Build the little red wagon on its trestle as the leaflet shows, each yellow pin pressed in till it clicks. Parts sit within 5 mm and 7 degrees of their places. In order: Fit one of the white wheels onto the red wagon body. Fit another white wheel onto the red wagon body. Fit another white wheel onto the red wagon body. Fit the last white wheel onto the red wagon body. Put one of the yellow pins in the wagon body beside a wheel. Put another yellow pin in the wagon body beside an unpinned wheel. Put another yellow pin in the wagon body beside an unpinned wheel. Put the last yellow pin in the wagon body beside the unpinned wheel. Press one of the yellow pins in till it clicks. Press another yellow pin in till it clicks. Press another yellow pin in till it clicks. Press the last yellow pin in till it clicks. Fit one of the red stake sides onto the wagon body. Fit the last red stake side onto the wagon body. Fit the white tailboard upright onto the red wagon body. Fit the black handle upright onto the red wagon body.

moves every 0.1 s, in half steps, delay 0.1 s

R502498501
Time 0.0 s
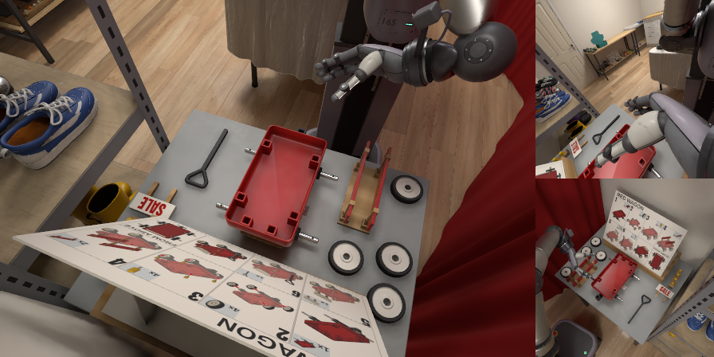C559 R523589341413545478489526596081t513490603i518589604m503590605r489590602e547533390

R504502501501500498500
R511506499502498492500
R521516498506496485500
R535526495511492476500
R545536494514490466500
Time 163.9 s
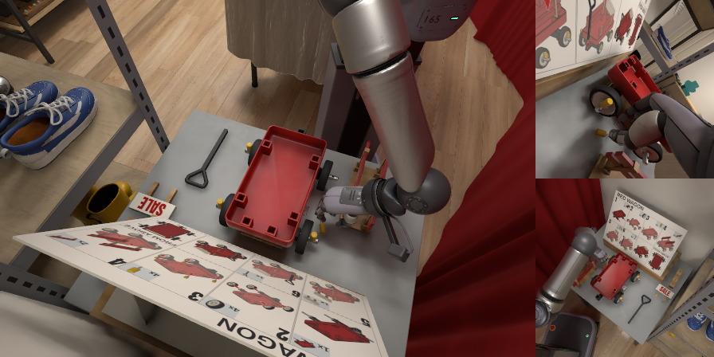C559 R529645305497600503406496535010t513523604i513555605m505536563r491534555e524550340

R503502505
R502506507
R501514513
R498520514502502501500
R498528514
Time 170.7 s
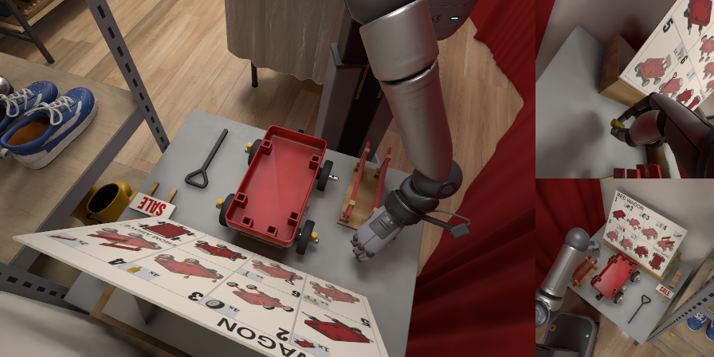C559 R546652290495600499421496438003t513529604i513550605m506538553r491536547e532551338

R522536481500464500500
R516528488500474500500
R510518493498486499500
hold
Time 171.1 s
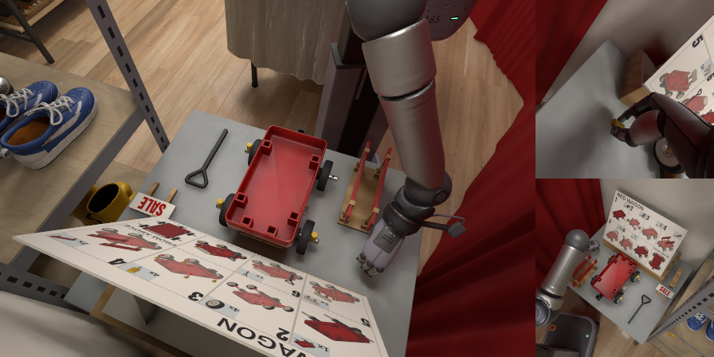C559 R549658286495600499437496422003t513529604i513550605m506538553r491536547e534555336

hold
hold
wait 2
R499500502
R499504502
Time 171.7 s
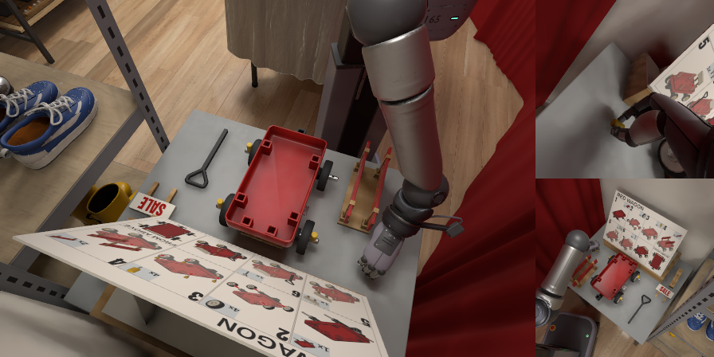C559 R550660286495600498439496421003t513529604i513550605m506538553r491536547e534556336

R501508502
R502510501
R502510501
R502510501
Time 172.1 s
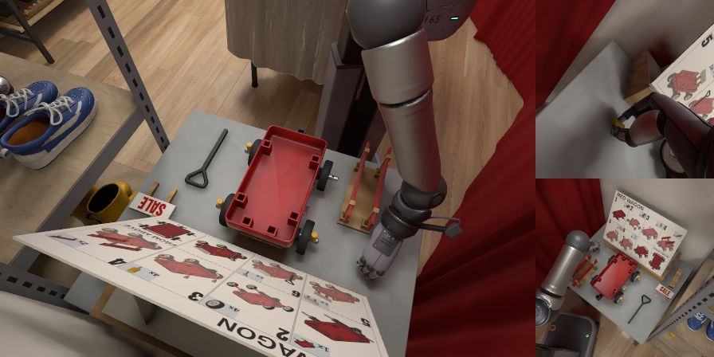C559 R550661286496600498439496421003t513529604i513550605m506538553r491536547e534557336

hold
Rt500505499i501494498
Rt500502500i500498500
Rt500499500i500501500
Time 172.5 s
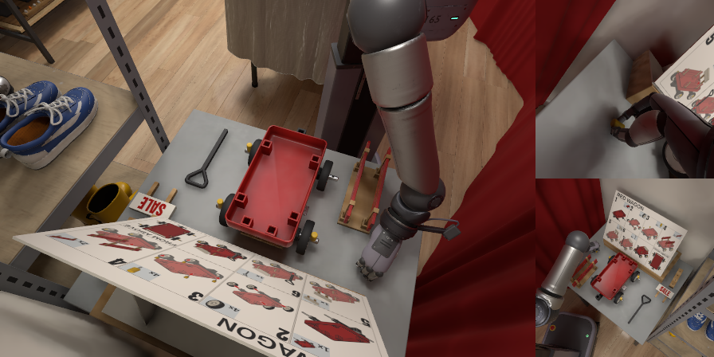C559 R550663286496600498439496421003t513528604i513550605m506538553r491536547e535558335

Rt500498500i500502500
Rt500497500i500503500
Rt500496500i500504500
hold
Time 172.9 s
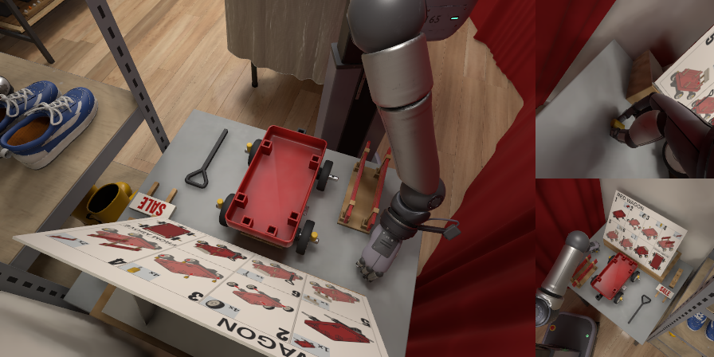C559 R550662286496600498439496421007t513526604i513553605m506538553r491536547e535558335

hold
hold
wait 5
R504494501t500498500i500501500m500499504r500499503
R504488499501500502500m500500505r500498505
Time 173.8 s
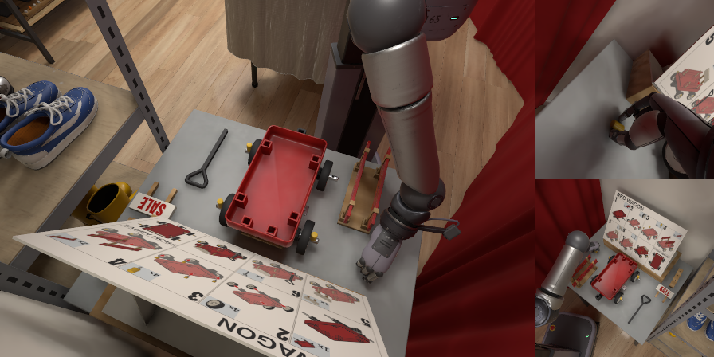C559 R550662286496600498439496421011t512523604i513556605m506537553r491536547e535558335

R509484498504498507500m500500505r500498505
R511482497509496513500i499501500m500500502r500499505
R514486496512494522500m500500502r500500504
R516490496517492530500i500501500m500500502
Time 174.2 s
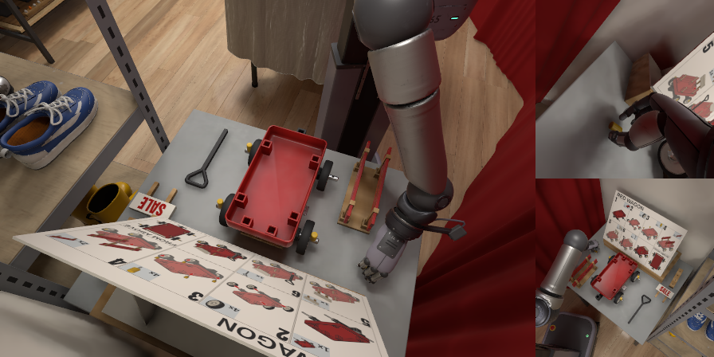C559 R551660285491600501440495420013t512522604i513557605m506537558r491533553e536557335

R516496496521490535500
R516498496523490536500m500500502
R516498494523490538500
R516500496523490538500m500500502
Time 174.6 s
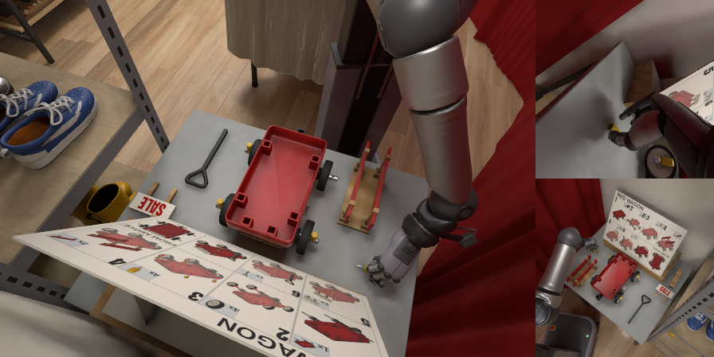C559 R552659284471595511446494416013t512522604i513558605m506537561r491534555e544559334

R516500496523488538500
R516500496525490538500
R516500496523490538500
R516502496523490538500
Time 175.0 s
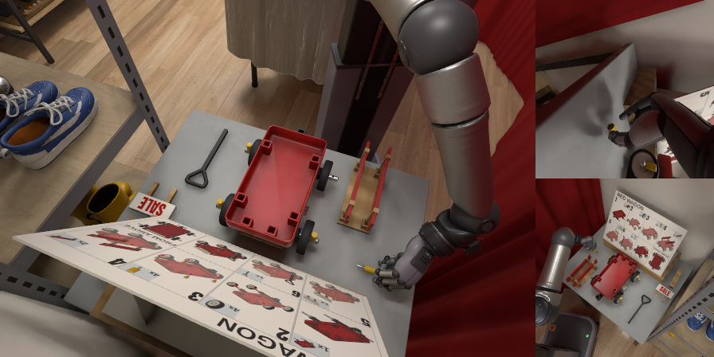C559 R554659284450584521453494412013t512521604i513558605m506537562r491534555e553565334

R513502497523488536500
R513502497523490536500
R513502497521490535500
R513502497520490533500
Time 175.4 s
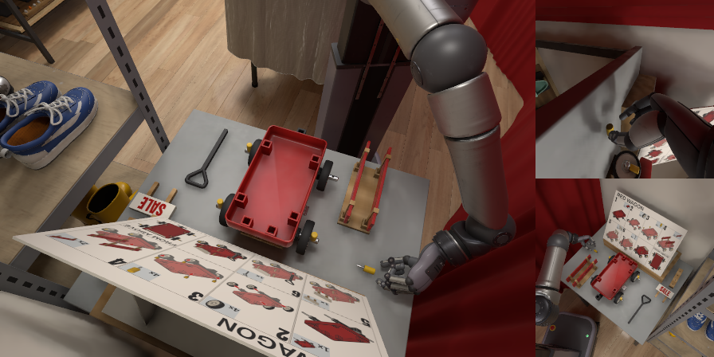C559 R556659283433568528459497409013t512521604i513558605m506537562r491534555e561574335

R511500499515492527500
R508500500512494518500
hold
R501498502503498505500
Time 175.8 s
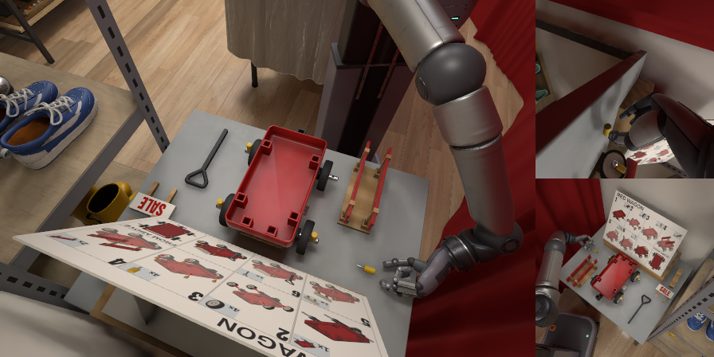C559 R557659283422555531463500407013t512521604i513558605m506537562r491534555e567583337

hold
hold
hold
R497502503
R493504504500502500500
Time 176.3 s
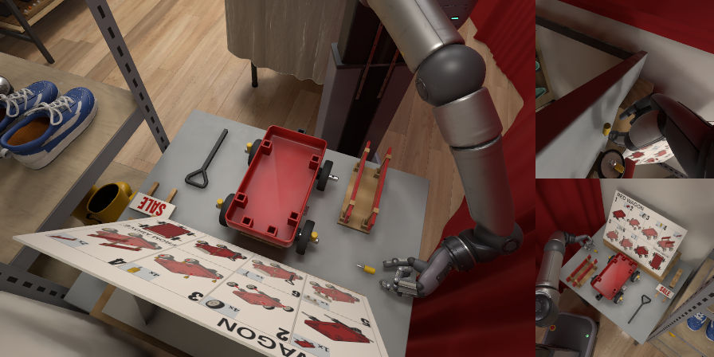C559 R557659283421554531464500407013t512521604i513558605m506537562r491534555e567584338

R483510508499502502500
R476514510501504502500
R474516511
R476514510501502502500
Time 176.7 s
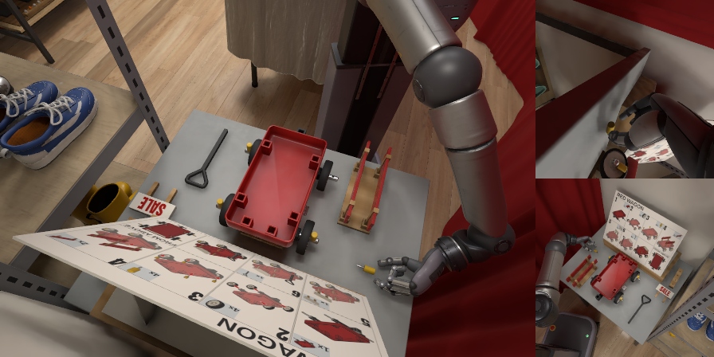C559 R554661284421553532462500407013t512521604i513558605m506537562r491534555e566585337

R485510508
R490506506
hold
hold
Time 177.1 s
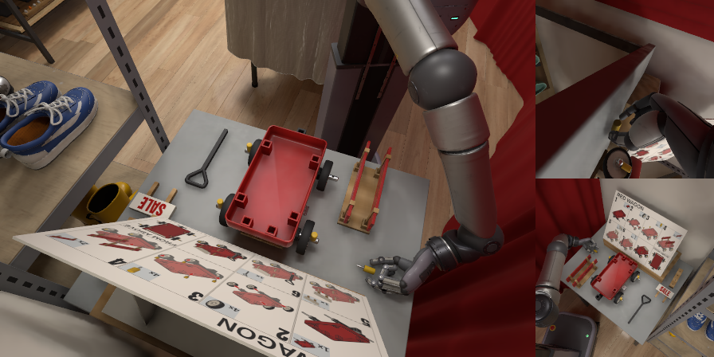C559 R551663285421552533462500408013t512521604i513558605m506537562r491534555e565586337

hold
R501498502t500505500i500495500
hold
Ri500495500
Rt500504500i500495500
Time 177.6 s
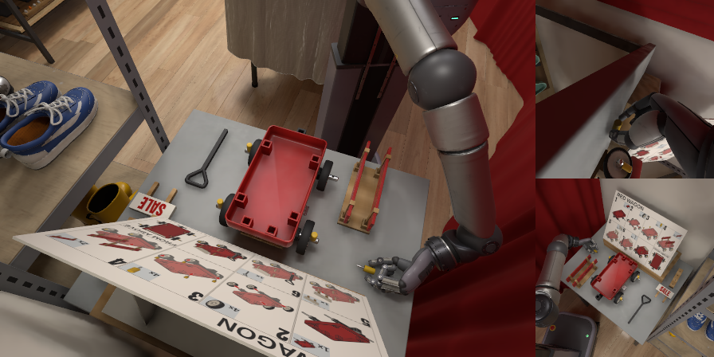C559 R551663285421552533462500408008t512525604i513555605m506537562r491534555e565586337

Rt500504500i500495500
Rt500504500i500495500
Rt500501499i500498499
Rt501505498i501494498m500500499r500500499
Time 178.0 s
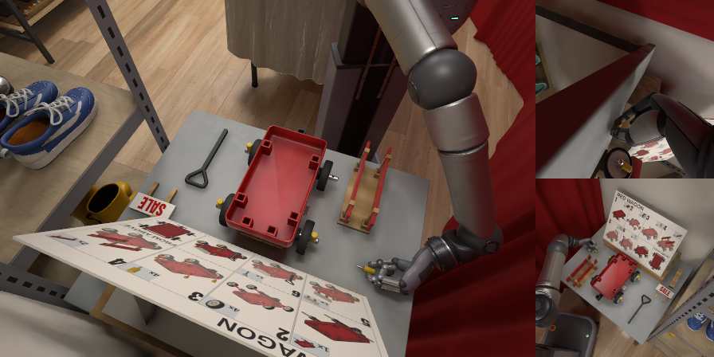C559 R551663285421552533462500408003t512528605i513551606m506537562r491534555e565586337

Rt501510497i502490496m500500497r500500497
Rt501511496i502489496
Rm500500497r500500498
Rt501511497m500500497r500500498
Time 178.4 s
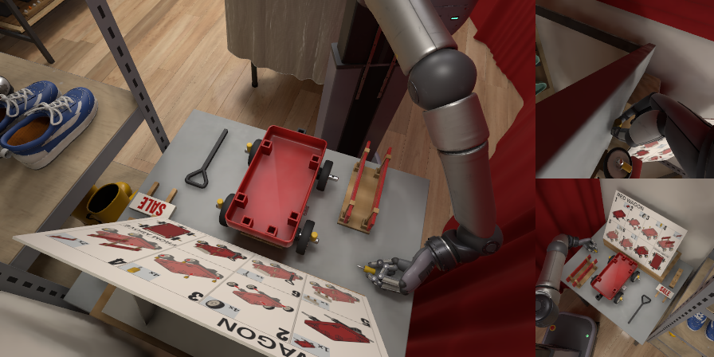C559 R551663285421552533462500408002t512529604i513549605m506537560r491534553e565586337

Rr500500498
Rm500500497r500500498
hold
Rm500500498r500501498
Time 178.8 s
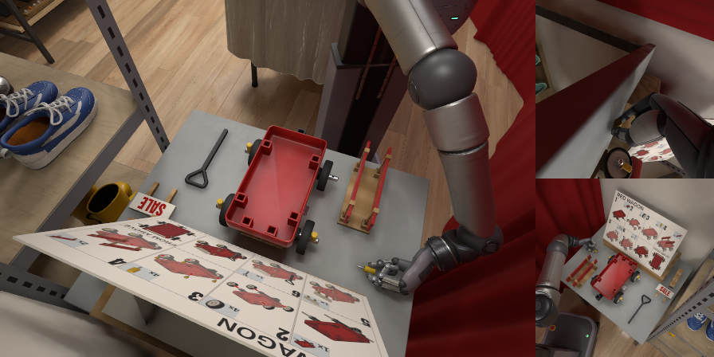C559 R551663285421552533462500408002t512529604i513549605m506537556r491534550e565586337

Rt502510496m500500498r500501498
R502494501
R506488500
R511478499m500501498r500501499
R515470498498502501500
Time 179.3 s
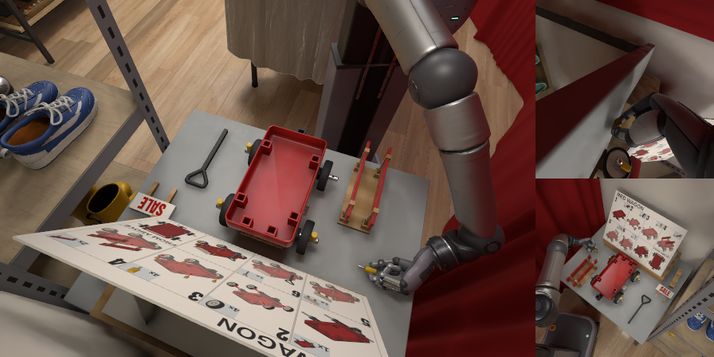C559 R552662285421552533462500408002t513529604i513549605m506537554r491535548e565585337

R515460500493506502500
R511454505488512505500
R503450513481520507500
R496448522474528509500
